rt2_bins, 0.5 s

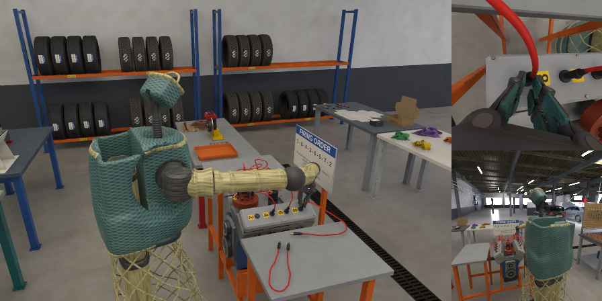R 893 -49 79, -18 7 -98, -87 45 19, 15. Base. Camera -278 -1453 1128, 39 84 -37, 91 -42 -1

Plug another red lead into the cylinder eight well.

0 127 128 126 131 121 128 255 128 128 128
